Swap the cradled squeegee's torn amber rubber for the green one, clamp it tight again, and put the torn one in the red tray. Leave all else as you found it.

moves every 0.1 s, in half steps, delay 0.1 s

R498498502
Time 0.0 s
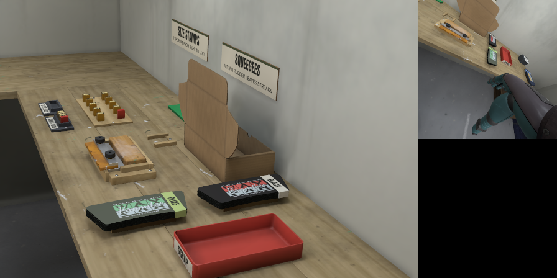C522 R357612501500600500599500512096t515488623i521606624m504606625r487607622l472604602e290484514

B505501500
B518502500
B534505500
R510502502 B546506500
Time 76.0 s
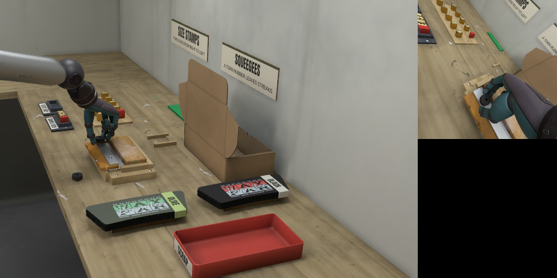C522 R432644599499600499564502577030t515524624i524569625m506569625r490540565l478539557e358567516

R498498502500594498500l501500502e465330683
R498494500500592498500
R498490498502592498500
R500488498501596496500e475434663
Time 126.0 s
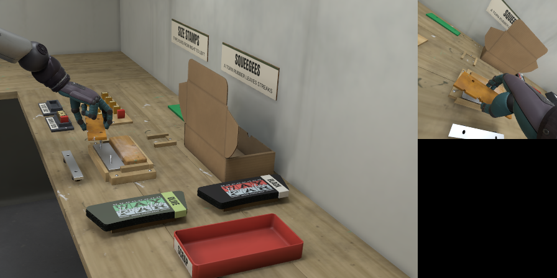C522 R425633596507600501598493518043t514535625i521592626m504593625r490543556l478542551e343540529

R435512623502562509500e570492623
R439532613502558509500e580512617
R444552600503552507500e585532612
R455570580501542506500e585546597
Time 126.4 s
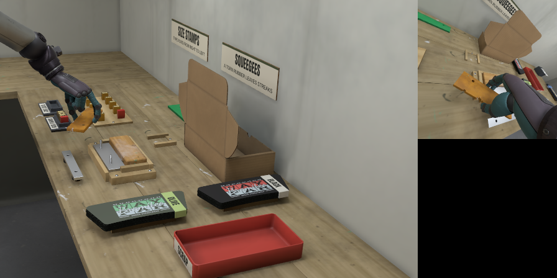C522 R414635616502600500599498483043t514535625i521592626m504593625r490543556l478542551e354537549

R466580560501532504500e576552581
R477576536e560548559
R485568519500510502500e544542539
R492554506
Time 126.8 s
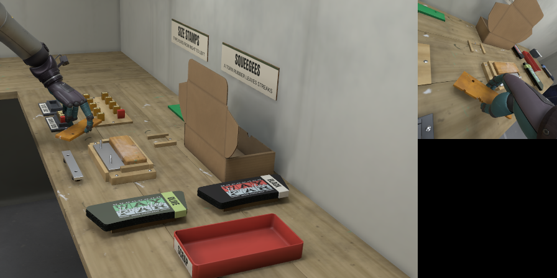C522 R408647628499600501593501463043t514535625i521592626m504593625r490543556l478542551e367545564

R496540501
R498526500
R498514500
hold
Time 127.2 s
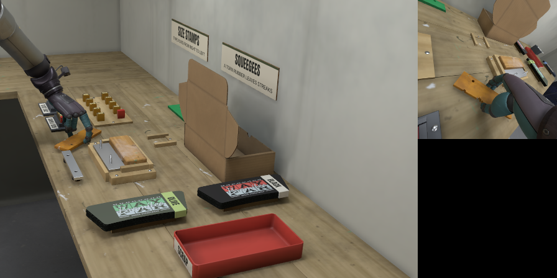C522 R407655629499600500592501461043t514535625i521592626m504593625r490543556l478542551e371549567

R500502498
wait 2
Rt502509498i500493501m500497500
Rt501500500i500501500m500500501
Rt500498500i500502500m500502500
Rt500496500i500504500m500504500
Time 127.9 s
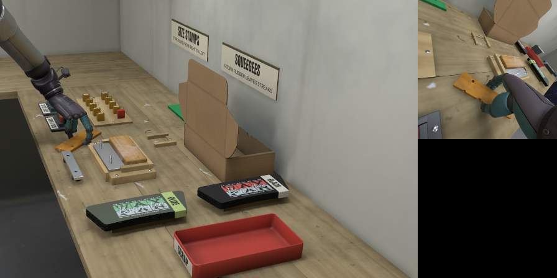C522 R407656629499600500592501462045t514534625i521593626m504594625r490543556l478542551e371550567

Rt500483499i500510499m500511499r500499502l500499501
Rt501463498i501510498m501514499r500497503l500499504
Rt502461497i502507499m502513500r500498506l500499503
Rt502468495i502500500m502504500r500499504l501499505
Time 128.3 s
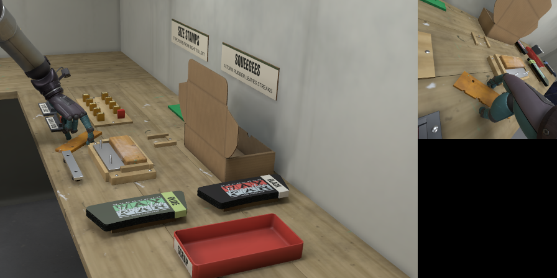C522 R408656629499600500592501462071t514517625i522603625m504605625r490541558l478541553e371550567

Rt501494499i501495501
Rt500508502i500492501m501497500r500500502l501499504
R498496498t499512503i500492501r500500502
R498488500t500507501i500492500m501497500r500500502
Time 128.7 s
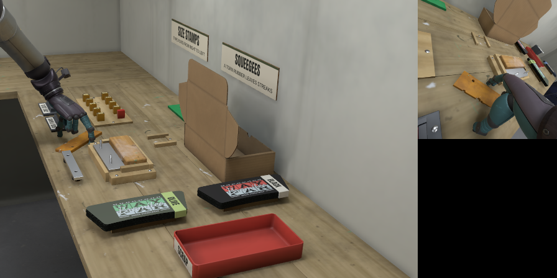C522 R408656629499600500592501462095t515494623i523599625m506609625r490540562l479539558e371550568

R498474500t500503500m501498501r500500502l500500501
R498458500m500497501r500500502
R498438498m499494500r500500502e471468481
R498420498m499492500e462460477
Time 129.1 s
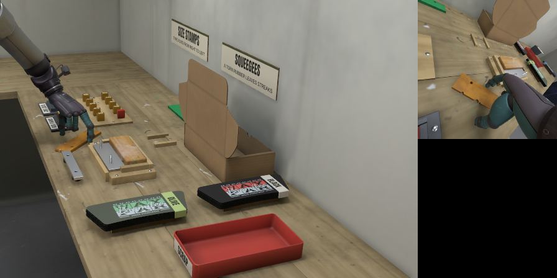C522 R407653629499600500592501462082t515502624i523592625m507606626r490540565l479539560e370548567

R497410497m500491500e456458476
R496408499m500491500e454458477
R496418499e459464482
R498436500e468474487
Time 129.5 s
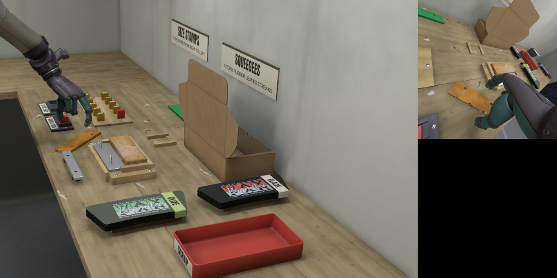C522 R407639629499600500592501461076t515502624i523591625m506595625r490540566l479539560e363541563

R498458500
hold
hold
hold
